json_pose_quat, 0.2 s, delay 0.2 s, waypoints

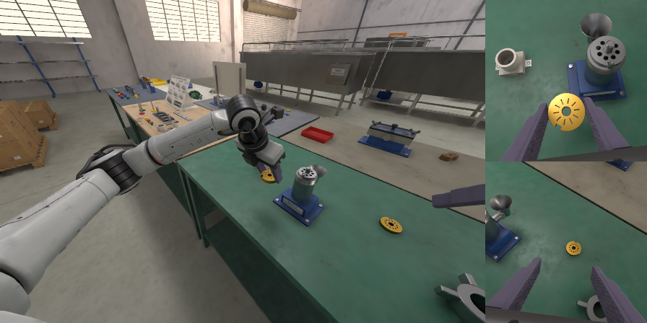R 468 -300 257, 59 0 -81, 0 -100 0, 81. L 573 77 155, 43 -22 -88, -45 -89 0, 57. Camera 154 29 489, 78 27 -57, 32 -95 0
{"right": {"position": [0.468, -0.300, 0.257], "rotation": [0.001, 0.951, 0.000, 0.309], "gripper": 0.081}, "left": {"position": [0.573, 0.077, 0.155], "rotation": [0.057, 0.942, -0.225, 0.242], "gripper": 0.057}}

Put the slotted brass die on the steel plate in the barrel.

{"left": {"position": [0.575, 0.058, 0.173], "rotation": [0.036, 0.957, -0.147, 0.246], "gripper": 0.047}}
